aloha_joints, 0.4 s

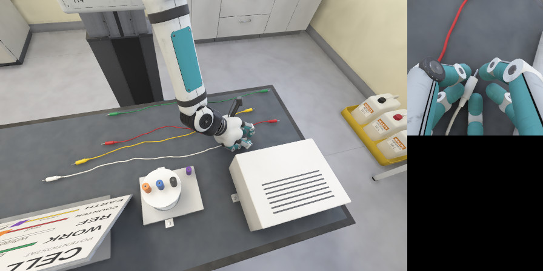R joints -22 68 86 86 42 -35, 574 394 875, 0 72 -70, 95 -22 -22, 27, tips 0 -21 147, 20 -6 147, 12 18 147, -12 17 146, -20 -7 147. Torso joints 835. Base. Camera 853 133 1444, -48 18 -86, 25 97 6
[-0.392, 1.186, 1.504, 1.494, 0.728, -0.612, 0.17, 0.000, -0.021, 0.147, 0.020, -0.006, 0.147, 0.012, 0.018, 0.147, -0.012, 0.017, 0.146, -0.020, -0.007, 0.147, 0.835, 0.000, 0.000, 0.000]

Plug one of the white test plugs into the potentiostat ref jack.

[-0.394, 1.200, 1.494, 1.498, 0.727, -0.616, 0.10, 0.000, -0.017, 0.146, 0.015, -0.004, 0.145, 0.010, 0.014, 0.145, -0.010, 0.014, 0.145, -0.016, -0.006, 0.145, 0.835, 0.000, 0.000, 0.000]
